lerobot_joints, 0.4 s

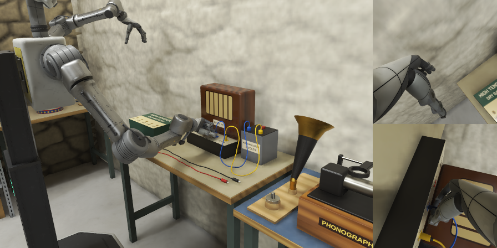R joints 16 36 -37 88 -26 -26 0, 719 -306 87, 76 -48 -43, 55 84 5, 0, tips 18 40 122, 19 61 122, 7 48 67, -11 47 60. L joints 90 86 -65 112 84 -76 50, 642 361 528, 0 0 -100, -100 0 0, 104, tips 9 10 133, 25 -112 135, 7 -113 135, -11 -113 131. Torso joints 811. Base. Camera -184 -1406 610, 52 79 -31, 82 -56 -5
{"right_j1.pos": 16.3, "right_j2.pos": 36.3, "right_j3.pos": -36.6, "right_j4.pos": 88.2, "right_j5.pos": -26.5, "right_j6.pos": -26.2, "right_j7.pos": 0.4, "right_grip.pos": 0, "right_thumb_x.pos": 17.9, "right_thumb_y.pos": 39.6, "right_thumb_z.pos": 121.6, "right_index_x.pos": 19.1, "right_index_y.pos": 60.9, "right_index_z.pos": 122.4, "right_middle_x.pos": 7.0, "right_middle_y.pos": 48.5, "right_middle_z.pos": 67.1, "right_ring_x.pos": -11.2, "right_ring_y.pos": 46.9, "right_ring_z.pos": 60.1, "left_j1.pos": 89.6, "left_j2.pos": 85.5, "left_j3.pos": -64.8, "left_j4.pos": 112.1, "left_j5.pos": 83.7, "left_j6.pos": -75.8, "left_j7.pos": 50.3, "left_grip.pos": 100, "left_thumb_x.pos": 8.8, "left_thumb_y.pos": 9.9, "left_thumb_z.pos": 133.1, "left_index_x.pos": 24.9, "left_index_y.pos": -112.5, "left_index_z.pos": 134.9, "left_middle_x.pos": 6.5, "left_middle_y.pos": -112.6, "left_middle_z.pos": 135.3, "left_ring_x.pos": -11.4, "left_ring_y.pos": -113.3, "left_ring_z.pos": 131.3, "t1.pos": 810.6, "forward.pos": 0.0, "left.pos": 0.0, "turn_left.pos": 0.0}

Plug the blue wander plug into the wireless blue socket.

{"right_j1.pos": 16.3, "right_j2.pos": 36.5, "right_j3.pos": -36.9, "right_j4.pos": 88.5, "right_j5.pos": -26.1, "right_j6.pos": -26.5, "right_j7.pos": 0.3, "right_grip.pos": 0, "right_thumb_x.pos": 20.9, "right_thumb_y.pos": 67.7, "right_thumb_z.pos": 106.7, "right_index_x.pos": 25.5, "right_index_y.pos": 35.3, "right_index_z.pos": 104.7, "right_middle_x.pos": 7.1, "right_middle_y.pos": 48.5, "right_middle_z.pos": 67.2, "right_ring_x.pos": -11.2, "right_ring_y.pos": 46.9, "right_ring_z.pos": 60.2, "left_j1.pos": 89.7, "left_j2.pos": 85.5, "left_j3.pos": -64.8, "left_j4.pos": 112.1, "left_j5.pos": 83.8, "left_j6.pos": -75.9, "left_j7.pos": 50.2, "left_grip.pos": 100, "left_thumb_x.pos": 8.8, "left_thumb_y.pos": 9.9, "left_thumb_z.pos": 133.1, "left_index_x.pos": 24.9, "left_index_y.pos": -112.5, "left_index_z.pos": 134.8, "left_middle_x.pos": 6.5, "left_middle_y.pos": -112.6, "left_middle_z.pos": 135.3, "left_ring_x.pos": -11.4, "left_ring_y.pos": -113.3, "left_ring_z.pos": 131.3, "t1.pos": 810.0, "forward.pos": -0.1, "left.pos": 0.0, "turn_left.pos": 0.0}
